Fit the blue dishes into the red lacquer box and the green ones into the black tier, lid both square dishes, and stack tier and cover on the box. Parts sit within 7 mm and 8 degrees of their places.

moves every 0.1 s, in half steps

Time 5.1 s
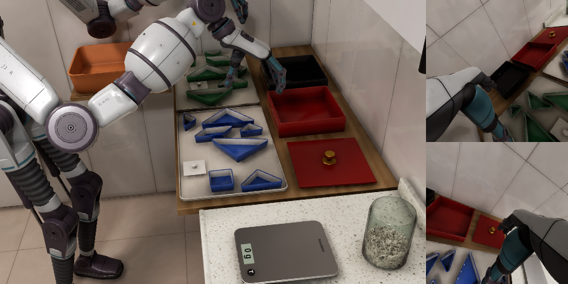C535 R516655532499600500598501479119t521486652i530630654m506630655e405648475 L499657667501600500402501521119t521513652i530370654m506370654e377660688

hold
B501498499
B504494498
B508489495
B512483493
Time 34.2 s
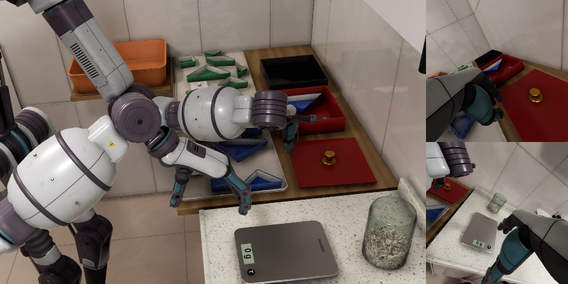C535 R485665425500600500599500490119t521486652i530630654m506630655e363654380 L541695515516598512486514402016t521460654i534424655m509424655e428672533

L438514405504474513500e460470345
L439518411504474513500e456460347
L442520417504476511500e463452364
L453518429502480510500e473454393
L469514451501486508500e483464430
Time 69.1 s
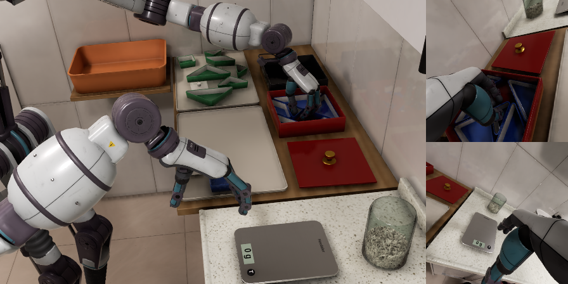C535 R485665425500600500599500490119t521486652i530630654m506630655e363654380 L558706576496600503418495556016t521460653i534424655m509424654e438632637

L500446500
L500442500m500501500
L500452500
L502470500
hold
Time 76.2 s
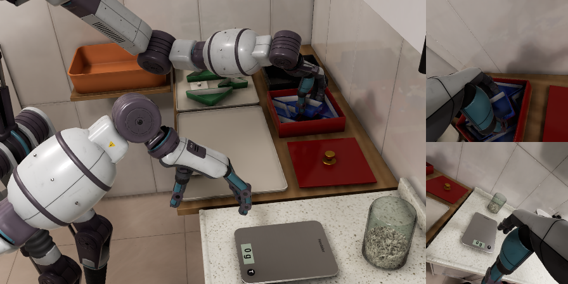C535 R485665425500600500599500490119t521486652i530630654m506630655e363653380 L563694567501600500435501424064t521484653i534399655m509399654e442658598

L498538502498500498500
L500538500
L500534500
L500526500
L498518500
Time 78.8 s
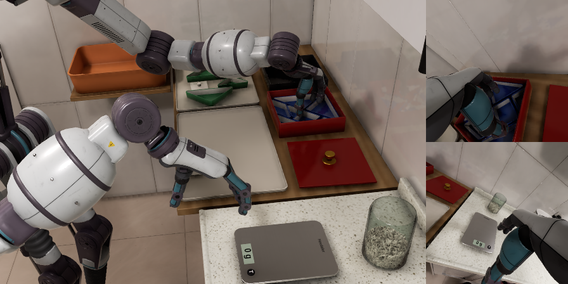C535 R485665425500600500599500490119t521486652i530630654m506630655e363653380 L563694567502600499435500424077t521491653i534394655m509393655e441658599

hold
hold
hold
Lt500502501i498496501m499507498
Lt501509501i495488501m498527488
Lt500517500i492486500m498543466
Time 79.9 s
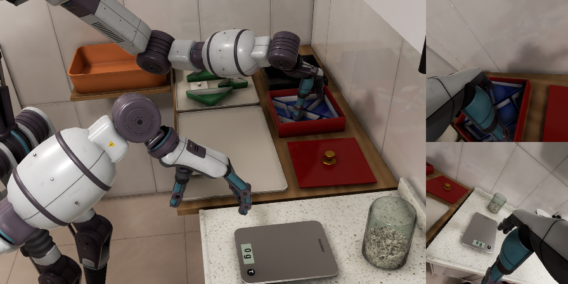C535 R485665425500600500599500490119t521486652i530630654m506630655e363653380 L563694567502600499435500424085t521513652i522371653m508446595e442658599

L498500502t500494501i500501500m500500498
L492500512t500490501i500505501
L482500526t500488501i500508502
L467500553t500489500i500509501
L453500578t500490500i500510501
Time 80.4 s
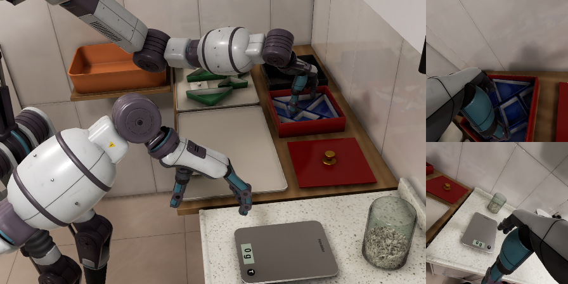C535 R485665425500600500599500490119t521486652i530630654m506630655e363653380 L558694575502600499435500424065t522499653i522381655m508446593e438658604

L441498600t500489500i500510500
L432500610t500489500i500510500e425486591
L427500615500498502500t500489500i500511500e421480593
L427500617t500489500i500511500e418476586
L429500614t500490500i500511500e415474578
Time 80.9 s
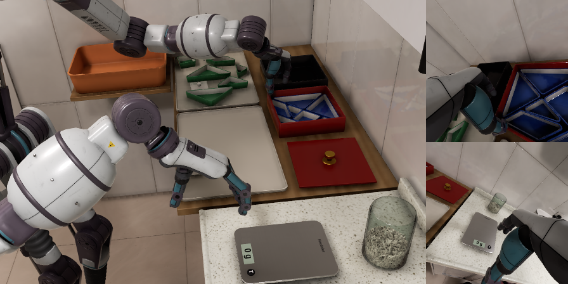C535 R485665425500600500599500490119t521486652i530630654m506630655e363654380 L541694605502600499436500423041t522483653i522398655m508446593e418655627

L429496616t500491500i500511500e414470574
L427500617500498502500t500492500i500511500e414470566
L427502615t500492500i501511500e413470558
L431496614t500491500i501511500e412468552
L427502617502498502500t500491500i501511500e412468544
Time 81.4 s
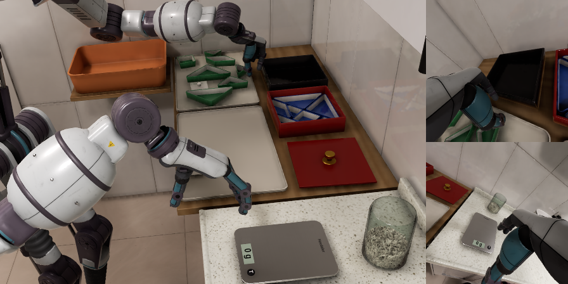C535 R485665425500600500599500490119t521486652i530630654m506630655e363653380 L523694636501600499437500423019t522470653i523414655m508446593e395647644

L427500617t500491500e415470536
L429498614t500497500i501505500e416474527
L427502615500498502500t499497500i500504500e418478521
L429502614t500501500i500501500e424476518
L431504614500498500500t500496499i500504499m500500499e425476513
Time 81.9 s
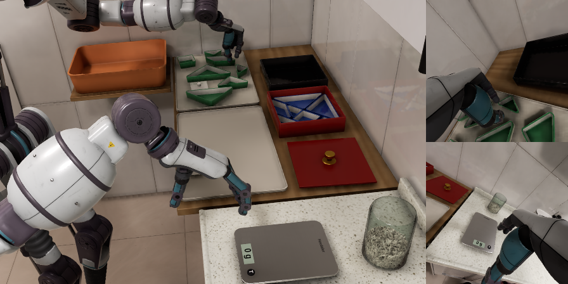C535 R485665425500600500599500490119t521486652i530630654m506630655e363654380 L505694666501600499437500422010t521464653i523422655m508446593e373640652

L429510616t500499500i500501500m500500499e435478510
L426518617e434480506
L429520614502498500500t500496499i500504499m500500499e443484502
L437520603502498500500t500499500i500500501m500500501e456484502
L445520587t500498500i500502500m500500501e466486502
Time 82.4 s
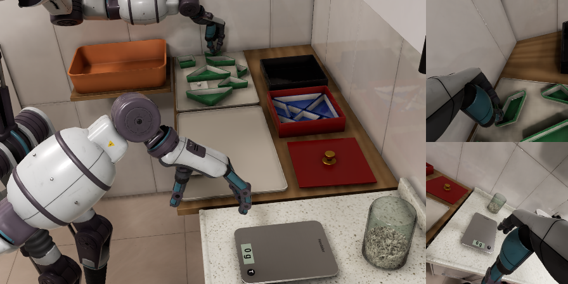C535 R485664425500600500599500490119t521486652i530630654m506630655e363653380 L488698696500600499438500421006t522461653i524424655m508446592e358635654

L459518564t500496499i500504499m500500498e478490502
L475512541t500500501i500499499m500500501
L493504516t500501500i500497500m500500501
L497502505
Lt500501500
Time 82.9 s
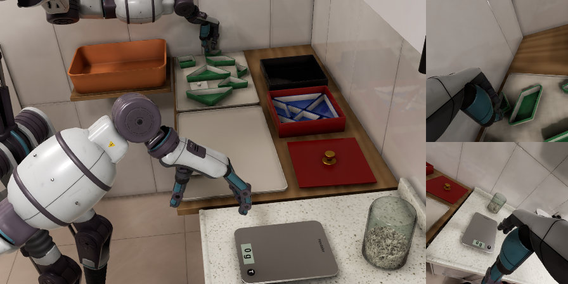C535 R485665425500600500599500490119t521486652i530630654m506630655e363654380 L483701703500600500438500421006t521461653i524423655m508446593e354633655

hold
L500504500t500499500i500501500
L500520498500498500500t500495500i500504500
L497536494
L497538494t500496500i500504500
L498526498t500496500i501504500
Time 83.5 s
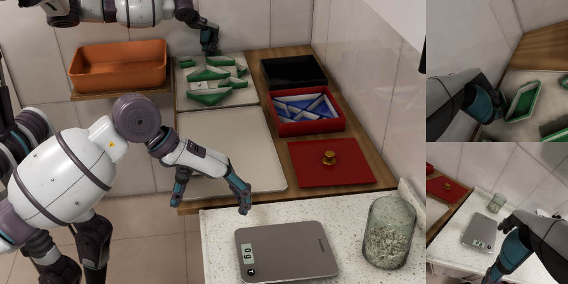C535 R485665425500600500599500490119t521486652i530630654m506630655e363654380 L483706703500600500439500421000t521457653i524427655m508446593e355636653

L498512500t500496500i501504500
Lt500496500i501504500
Lt500496500i500504500
Lt500496500i500504500
Lt500498499i500503499m500500499
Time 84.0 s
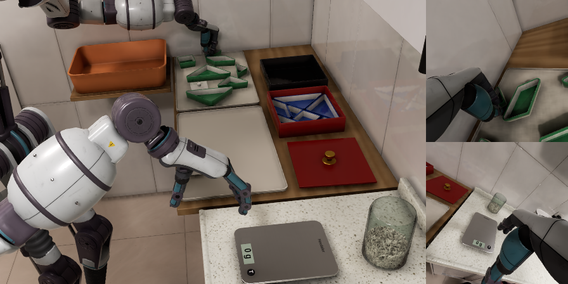C535 R485665425500600500599500490119t521486652i530630654m506630655e363654380 L482708703500600500439500421000t522452653i525431655m508446593e355636652

Lt501491496i502510496m500500497
L500500500t502483493i503516493m500501496
L502494500t502481493i503518493m500500496
L502478500i503517493m500500496
L500462500m500500496
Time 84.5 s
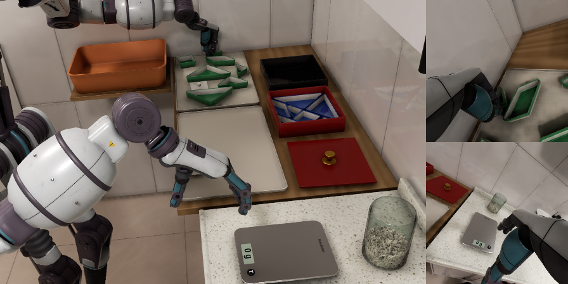C535 R485665425500600500599500490119t521486652i530630654m506630655e363654380 L483706703501600500439500421000t521450652i525433654m509446588e355636653

L500446498t503483494m500500496e491474516
L502440489500504500500m500500496
L513456469500512500500
L519480448500520500500t503484494m500500496
L532494419500528500500
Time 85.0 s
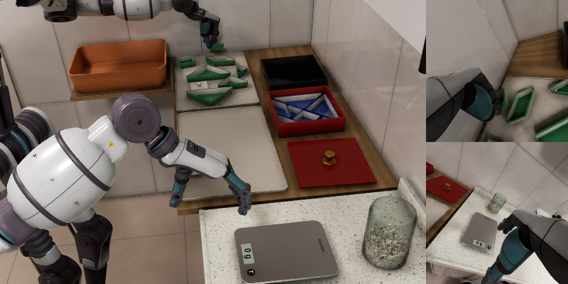C535 R485665425500600500599500490119t521486652i530630654m506630655e363653380 L484695697501600500433501426000t521450652i526433654m509446583e352631656

L538498396500536500500m500500497
L542500383500542500500m500499498e511482514
L543500378498544500500
L545500378498544500500
L545502378498544500500
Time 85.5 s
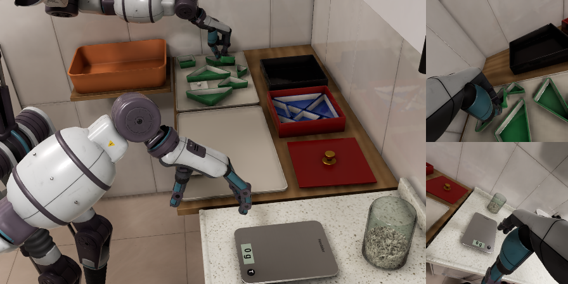C535 R485665425500600500599500490119t521486652i530630654m506630655e363653380 L495694667501600501411501455000t521450652i526433654m509445579e356628658

L545502378498544500500e542478521
L545500378498544500500e551474523
L545502378498544500500e559476522
L545504378496544499500e566476519
L541512389496540499500e568478516
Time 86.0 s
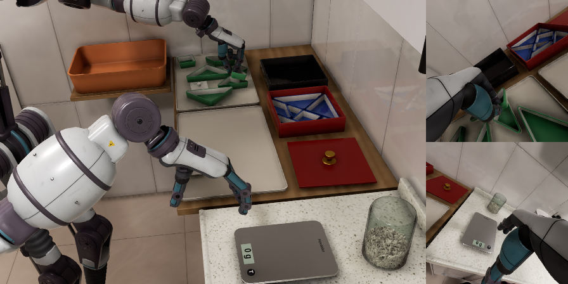C535 R485664425500600500599500490119t521486652i530630654m506630655e363653380 L506695634501600501400501493000t521450652i526433654m509445579e370622663

L534520407498534500500e565482513
L526516432498524498500e552488507
L513520459498516500500e531494503
L511504482e514500499
Lt504484494m500499499e504498501
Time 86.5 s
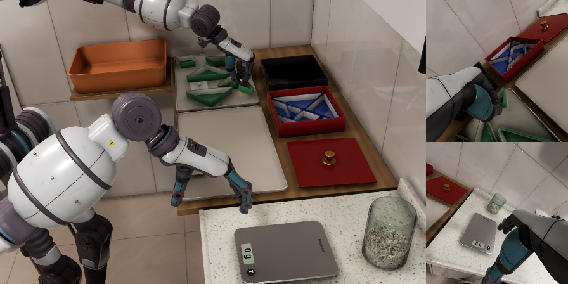C535 R486663425501600500599499490119t521486652i530630654m506630654e363652380 L512698618501600501401501513000t521450652i526433654m509445579e381620665

L494510501
L502498498498500498500
hold
hold
hold
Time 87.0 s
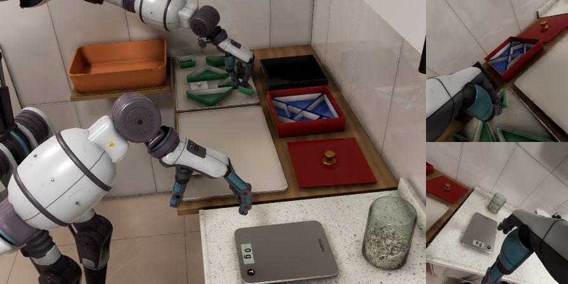C535 R485665425500600500599500490119t521486652i530630654m506630654e363654379 L511699618501600500401501513000t521450652i526433654m509444578e381620665

hold
L500490500
L500482500
L500480500500496500500
L500486500500490500500
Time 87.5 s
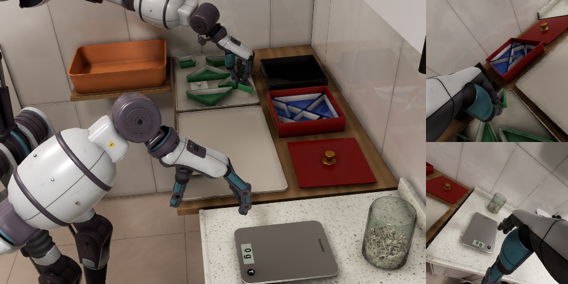C535 R485665425500600500599500490119t521486652i530630654m506630654e363654379 L511697618501600500401501512000t521450652i526433654m509444578e381619665

L500492500500486500500
L500498500500482500500
L498502500500480500500
L498502500500480500500
L498512500502484500500t505484494
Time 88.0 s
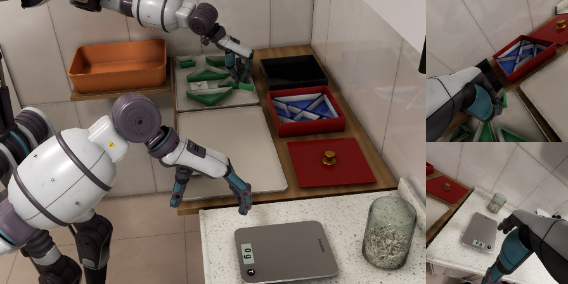C535 R485665425500600500599500490119t521486652i530630654m506630654e363654379 L511696618501600500400501495000t521450652i526433654m509444578e378626661

L500522500502488500500
L498530500
L500532500500498500500
L500534500
L498534500
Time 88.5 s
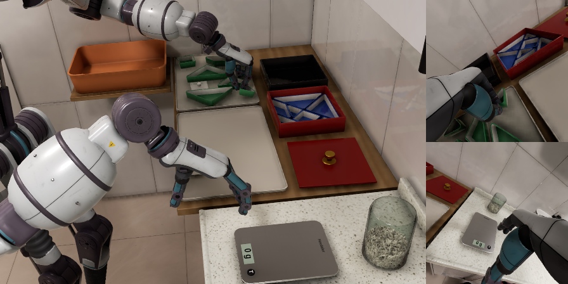C535 R485665425500600500599500490119t521486652i530630654m506630654e363654379 L511703618500600500401500490000t522450652i526433654m509444578e378632658

L498528500
L500522500
hold
L500504500
hold
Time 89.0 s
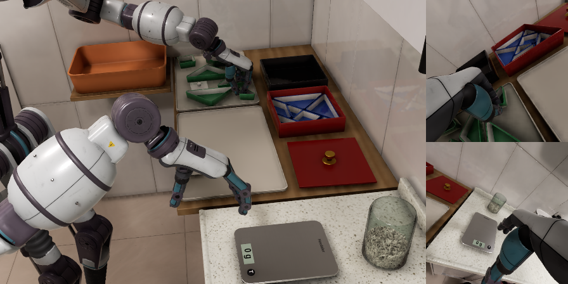C535 R485665425500600500599500490119t521486652i530630654m506630654e363654379 L510708618501600500401501490000t522451652i526434654m509444578e377634657

hold
Lt504487495i502512495
Lt501496499i500504499
Lt500501500i500499500
hold
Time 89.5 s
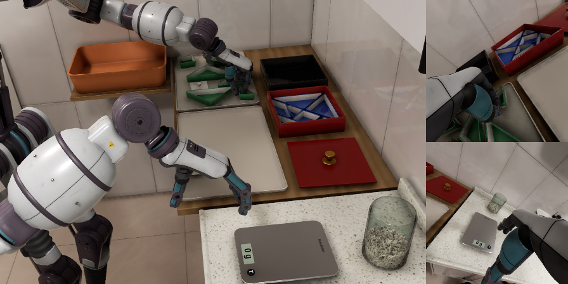C535 R485665425500600500599500490119t521486652i530630654m506630654e363654379 L510708618501600500401501490000t522452653i526433654m509444578e377634657

Li500499500
Lt501500500i500499500
Lt500503500i499497500
Lt500506500i499494500m500501504
Lt500507500i498493500m500502509
Lt500504500i499495500m500500507
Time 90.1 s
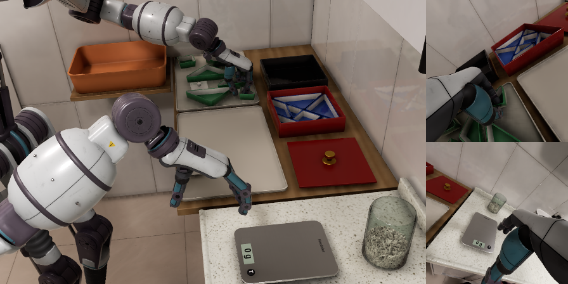C535 R485665425500600500599500490119t521486652i530630654m506630654e363654379 L510708618501600500401501490002t521458653i525426654m509445582e377634657

L500498500m500503506
L500486500m500502505
L500472500m500501505e502484510
L502464500m500500503e504478513
L502464500m500499502
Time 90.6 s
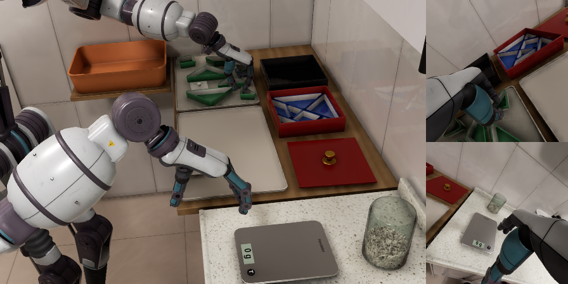C535 R485665425500600500599500490119t521486652i530630654m506630654e363653380 L511702618501600500401501490003t521459653i524424654m509447591e378631658

L498482500m500499502
hold
hold
hold
hold
Lt500506502i500492502m500500505
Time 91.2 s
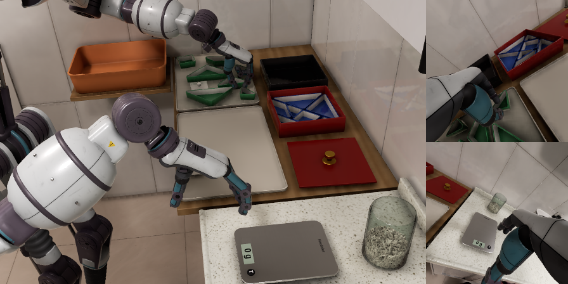C535 R485665425500600500599500490119t521486652i530630654m506630654e363653380 L510700618501600500401501490004t521460653i524424655m509446593e378630659

Lt499522503i501479503m499498523
Lt500538502i504462502m498473550
Lt501542499i507462499m500433554
Lt501531497i507468496m501435536
Lt500520496i506483496m502456511
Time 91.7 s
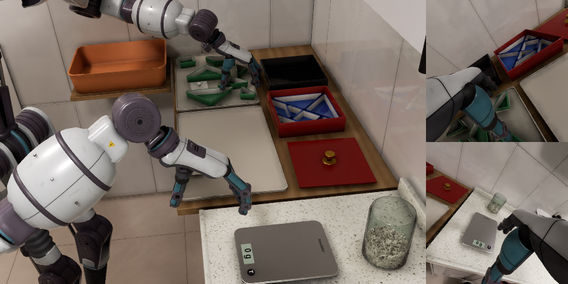C535 R485665425500600500599500490119t521486652i530630654m506630654e363653380 L511700618501600500401501490107t522507654i531375655m508384655e378630659

Li503492498m501479500
Li502497499m501489499
hold
L499500506500496500500t500493501i500507501m500506500
L497500515500490500500t500489501i500509500m500512500
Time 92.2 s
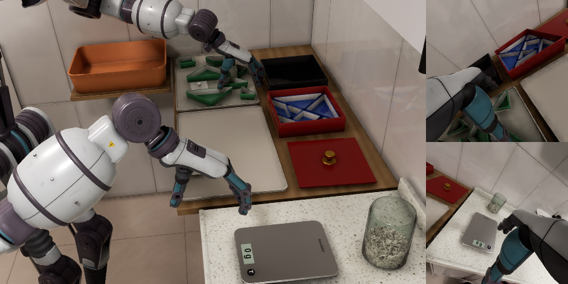C535 R485665425500600500599500490119t521486652i530630654m506630654e363653380 L510700619501600500401501488114t521510653i533377656m509374654e377630659

L492498534500482500500t500488501i500509500m500512500
L486500557500470502500t500490500m500510500
L480500579498458502500t500490500i500505499m500510500
L478500593498450502500t500490500i500508499m500511500
L475500600500446502500t500489500i500510500m500511500e478528478
